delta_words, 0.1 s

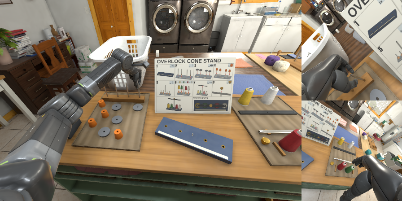R 467 222 167, 0 100 0, 43 0 90, 96, tips 15 -12 123, 21 106 124, 4 106 125, -13 107 122, -28 104 102. L -90 408 646, 0 100 0, -26 0 -97, 10, tips 15 -29 124, 15 -64 126, 7 -43 74, -10 -40 66, -21 -39 60. Base. Head 25 35. Camera 1337, -3 63 77, 100 4 0

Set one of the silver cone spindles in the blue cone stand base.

R right 0 tipaway 0 L right 0 close 8t500494500i500506500m500500499r500500500l500500500
